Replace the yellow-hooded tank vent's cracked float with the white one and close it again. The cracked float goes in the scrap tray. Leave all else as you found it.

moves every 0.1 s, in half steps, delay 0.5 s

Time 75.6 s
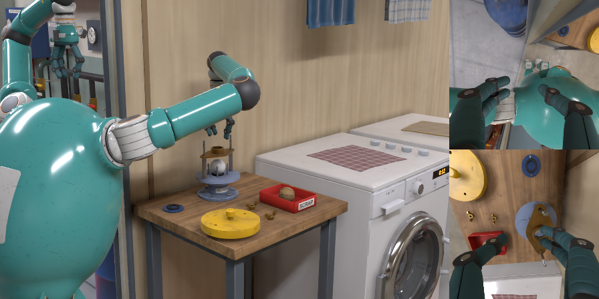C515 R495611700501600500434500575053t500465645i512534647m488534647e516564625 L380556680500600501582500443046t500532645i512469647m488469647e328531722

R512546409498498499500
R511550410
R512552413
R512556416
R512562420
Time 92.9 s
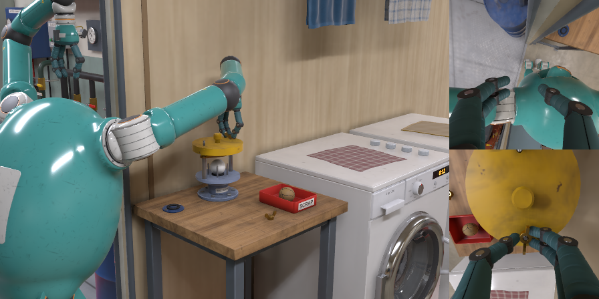C515 R504616728500600500432501574014t500484646i512515646m488515647e499569654 L380556680500600501582500443046t500532645i512469647m488469647e328531722

R474496500502500504500
R473498502506500506500i500504500
R473498514509500508500
R471496527511500512500t500499500e495498504
R480496539511500512500
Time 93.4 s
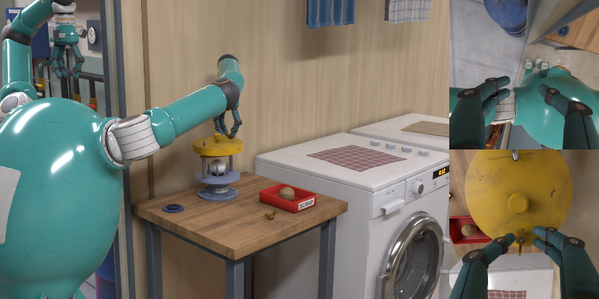C515 R501615728500600501432499573039t500471646i512527647m488527647e499568654 L380556680500600501582500443046t500532645i512469647m488469647e328531722

R501496548511500509500
R521498541505500503500t500503500
R540502527498500496500
R547506503491500492500t500503500
R543508477487500487500
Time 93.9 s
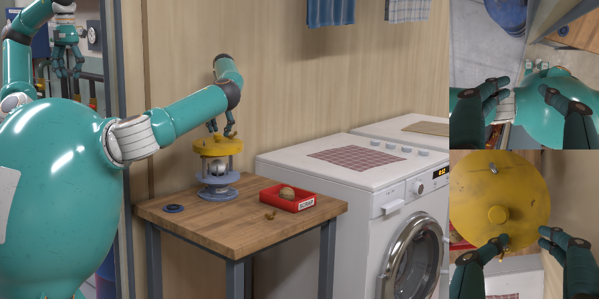C515 R494614733492599509432488573049t500465646i512531647m488531647e498569655 L380556680500600501582500443046t500532645i512469647m488469647e328531722

R526506462487500487500t500499500
R503504453490500489500t500497500
R480504457496500495500t500495500
R460502470502500504500
R452498494508500510500t500496500
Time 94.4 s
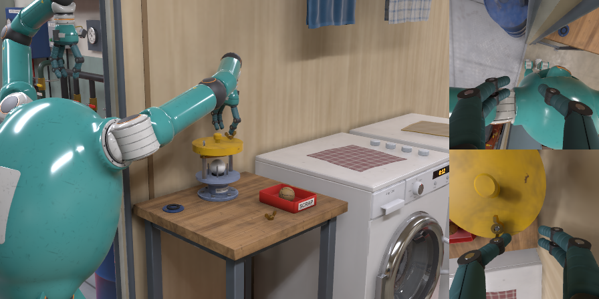C515 R502614738495600505432493573042t500472645i512531647m488531647e490569662 L380556680500600501582500443046t500532645i512469647m488469647e328531722

R458494519511500512500e503498495
R475494536513500513500
R498496546510500511500
R521500541t500504500
R540502530499500497500t500505500
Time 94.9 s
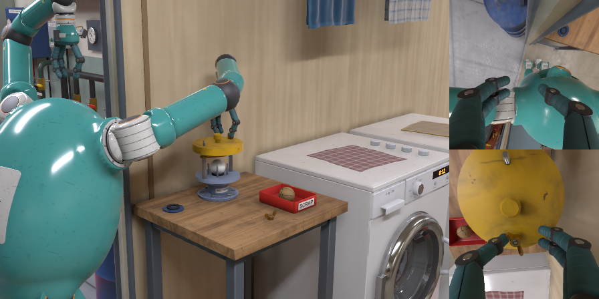C515 R497615730497600504432495573048t500466645i512531647m488531647e500569654 L380556680500600501582500443046t500532645i512469647m488469647e328531722

R546504505494500491500t500505500
R543508480487500487500
R528508463487500487500
R505506454489500488500
R484504454494500494500t500495501
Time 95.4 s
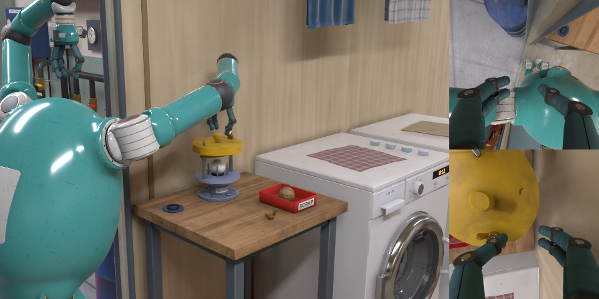C515 R497614739490599510433486573047t500467645i512531647m488531647e492570661 L380556680500600501582500443046t500532645i512469647m488469647e328531722

R463502468501500503500t500494501
R454500490506500509500t500493501e523496474
R456496518513500513500t500497500
R473494535513500513500
R498496546510500511500t500502500
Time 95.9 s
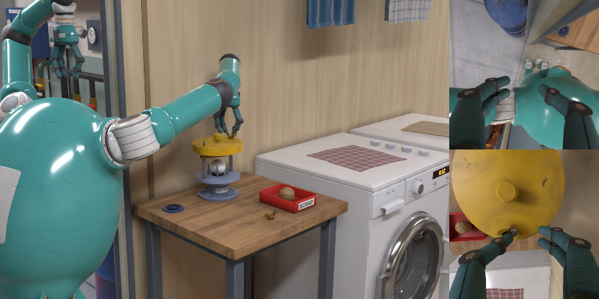C515 R502615731500600502432499573041t500473645i512531647m488531647e496569657 L380556680500600501582500443046t500532645i512469647m488469647e328531722

R520498543t500504500
R542502531499500497500t500505500
R548506506494498491500
R545506481487500487500t500503500
R528508463487500487500
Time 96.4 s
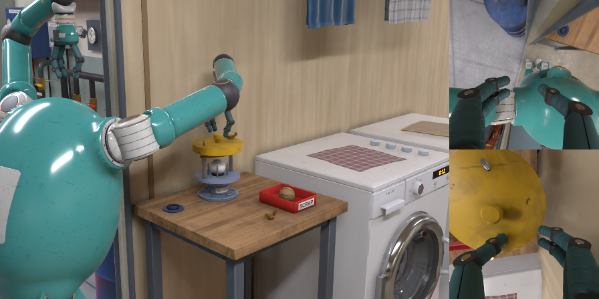C515 R494614736490599510433486572051t500463646i512531647m488531647e497570656 L380556680500600501582500443046t500532645i512469647m488469647e328531722

R505506454490500489500t500498500
R483504456t500496500
R462502470501500503500t500494500
R453498492506500509500e522496476
R454494516511500512500t500498500
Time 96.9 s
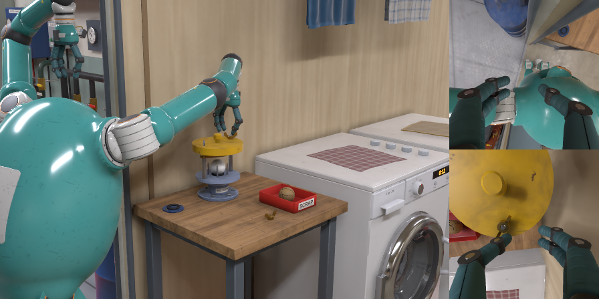C515 R503615736497600503432495573042t500472645i512531647m488531647e491570661 L380556680500600501582500443046t500532645i512469647m488469647e328531722

R473494535513500513500
R495496546511500512500t500503500
R519500542t500504500
R539502531499500497500t500505500
R547504508494500491500
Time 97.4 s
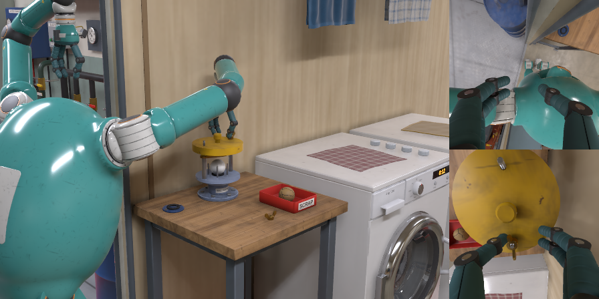C515 R495615731495600506432492573050t500464646i512531647m488531647e499569654 L380556680500600501582500443046t500532645i512469647m488469647e328531722

R544506483487500487500t500503500
R529506464487500487500
R508506453490498489500t500498500
R485504456t500496501
R465504466499500502500t500493501e538492462
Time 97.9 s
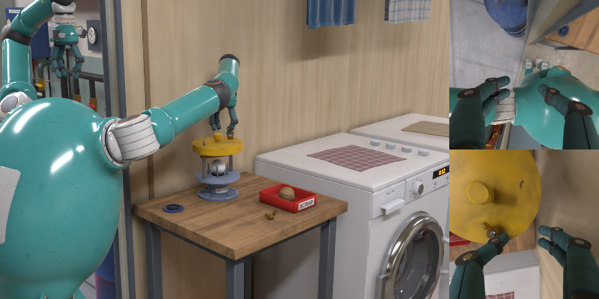C515 R500615739492599509432488573045t500470645i512531647m488531647e490570662 L380556680500600501582500443046t500532645i512469647m488469647e328531722

R456500484505502508500t500493501
R463496503508500510500t500496500
R477496511507500507500
Rt500501500
R496500502t500503500
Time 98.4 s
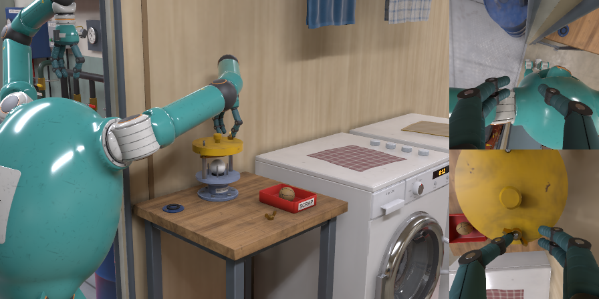C515 R500616730499600502431498573045t500469646i512531647m488531647e498569655 L380556680500600501582500443046t500532645i512469647m488469647e328531722

Rt500504500
Rt500505499
R496500502t500506499
R496500507501500503500t500506499
R494498510502500504500t500507499
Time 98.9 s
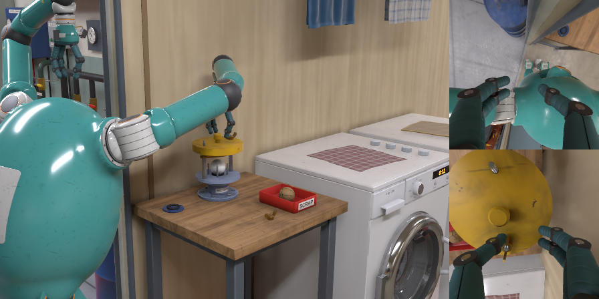C515 R495615731495600507432491573051t500463646i512531647m488531647e500569653 L380556680500600501582500443046t500532645i512469647m488469647e328531722

R494498513504500505500t500507499
R495498511505500503500t500508499
R497500512503500502500
R498500515503500502500t500509499
R498498515503498502500
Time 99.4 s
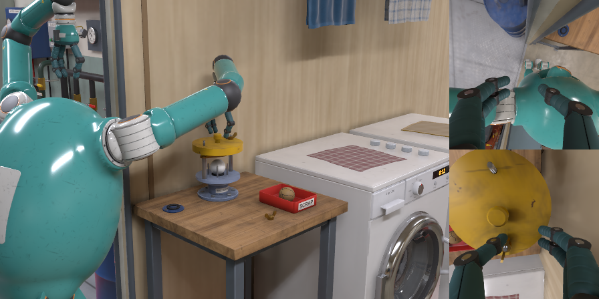C515 R494615732493599507432490573050t500465646i512531647m488531647e499569654 L380556680500600501582500443046t500532645i512469647m488469647e328531722

R500498514503498502500
R502498515503500502500t500508498
R505500515503500502500
R506500513
R507500511t500504499
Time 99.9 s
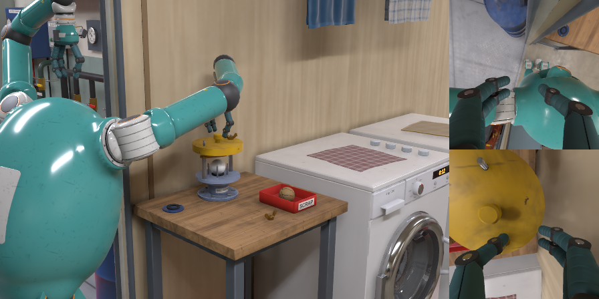C515 R494615734491599510433486573048t500467646i512531647m488531647e498570655 L380556680500600501582500443046t500532645i512469647m488469647e328531722

R509498512
R511498512t500503500
R514500511t500501500
R515502510t500499500
R498502499500500500500t500499500
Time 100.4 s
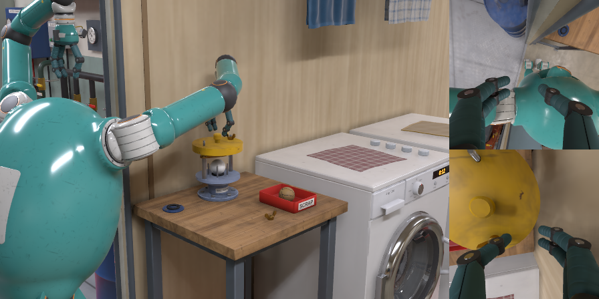C515 R494615737489599511433484572043t500471645i512531647m488531647e496570657 L380556680500600501582500443046t500532645i512469647m488469647e328531722

Rt500498501
R500502500t500497501
Rt500497501
Rt500497501
Rt500497500
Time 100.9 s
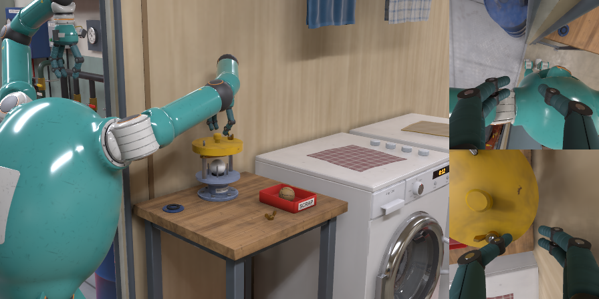C515 R495614738489599511433484573043t500472645i512531647m488531647e495570658 L380556680500600501582500443046t500532645i512469647m488469647e328531722

R501500498501498498500t500496500
R498498492
R497486486
R499464490t500499500
R505448489498500499500t500501500
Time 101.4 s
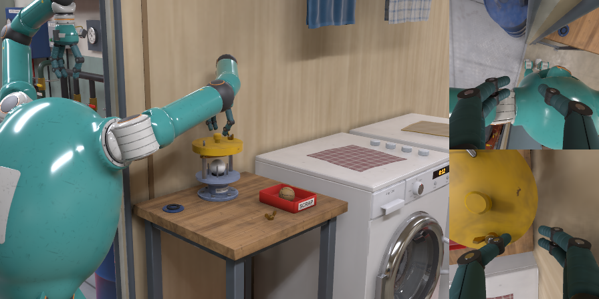C515 R494615738489599511433484573044t500470646i512531647m488531647e495570658 L380556680500600501582500443046t500532645i512469647m488469647e328531722

R511448474
R525462452498500499500
R540480428497500498500
R548500415495500497500e560496422
R549518410495500497500e560502415
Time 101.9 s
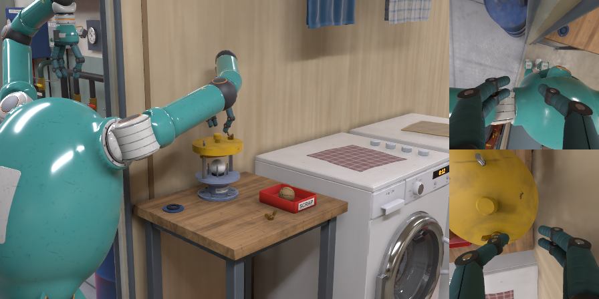C515 R495608736490599511432485572048t500467645i512531647m488531647e496567656 L380556680500600501582500443046t500532645i512469647m488469647e328531722

R548528412495500497500e554510413
R547536414495500497500e547518416
R547540416497500498500e540514417
R547546416497500498500
R545548417495500497500
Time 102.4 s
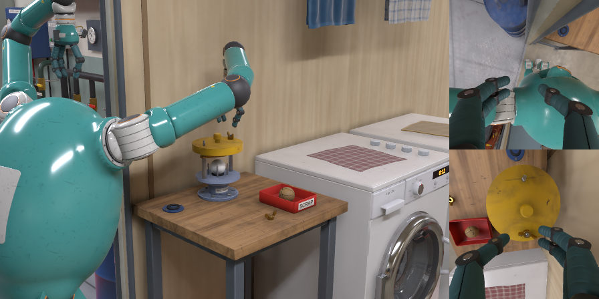C515 R505604717493599509432489572047t500467645i512531647m488531647e509565639 L380556680500600501582500443046t500532645i512469647m488469647e328531722

R542552420495500497500
R542558425495500497500
R543562428
R540564428497500498500
R538568432497500498500
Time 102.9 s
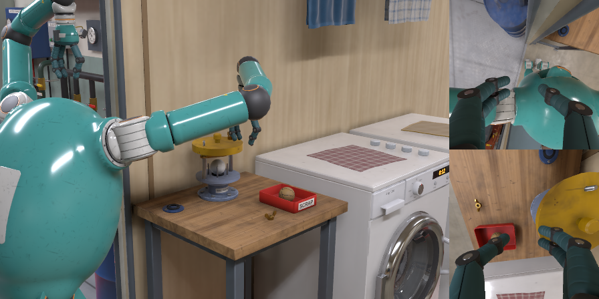C515 R518616693496600505432493573047t500467645i512531647m488531647e520569616 L380556680500600501582500443046t500532645i512469647m488469647e328531722

R535574437498500496500
R533582443498500496500
R528586451497500498500e500512469
R520584463
R512572477
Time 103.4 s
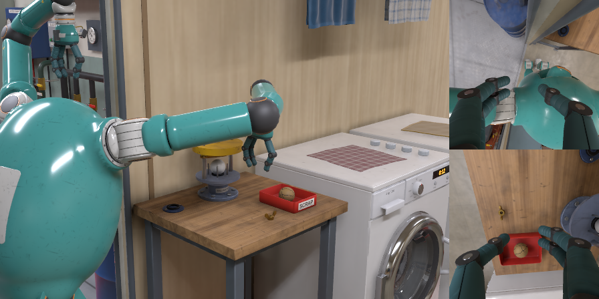C515 R529633673498600502432497573047t500467645i512531647m488531647e523574597 L380556680500600501582500443046t500532645i512469647m488469647e328531722

R507554488
R502530497
R501512498
hold
hold
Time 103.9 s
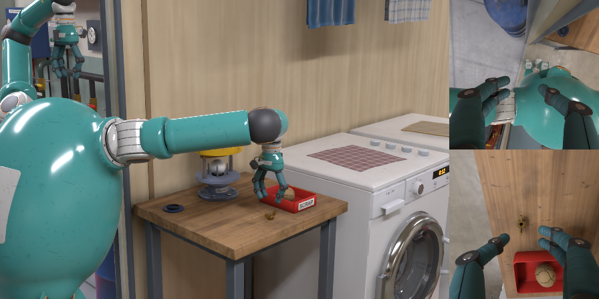C515 R535654661500600500432500573047t500467645i512531647m488531647e523578589 L380556680500600501582500443046t500532645i512469647m488469647e328531722

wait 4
R501500503
hold
hold
hold
R498514499t500508500i500492500m500492500
R497530498t500512500i500488500m500488500
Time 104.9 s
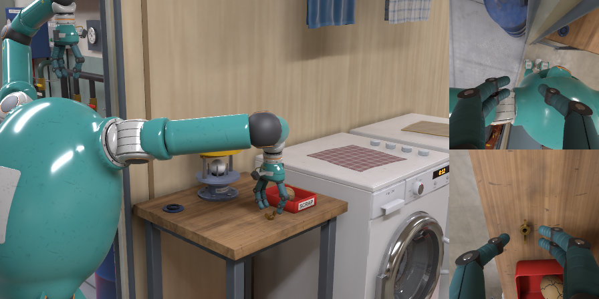C515 R535658661500600500432500573047t500467645i512531647m488531647e523580590 L380556680500600501582500443046t500532645i512469647m488469647e328531722

R498534499498502499500t500512500i500488500m500488500
R500528500t500512500i500488500m500487500
R500516500500500500500t500502500i500498500m500498500
Rt500505498i500495498m500495498
Rt500505500i500494500m500495500
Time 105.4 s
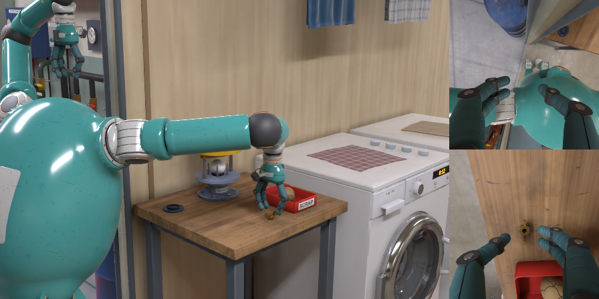C515 R535662661500600500432500573036t500473646i512526647m488526647e523581590 L380556680500600501582500443046t500532645i512469647m488469647e328531722

Rt500504500i500495500m500495500
Rt500499501i500501501m500501501
Rt500503498i500498498m500498498
R500498500t500508496i500495497m500495497
R500476500t500511495i500492496m500492496
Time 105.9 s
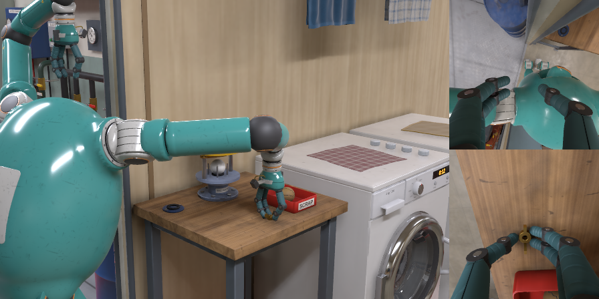C515 R535665661500600500432500573015t500484645i512515646m488515646e524583591 L380556680500600501582500443046t500532645i512469647m488469647e328531722

R498446503i500493497m500493497
R489422510i500492498m500492498
R477408519i500493498e497466505
R465404530
R456408536
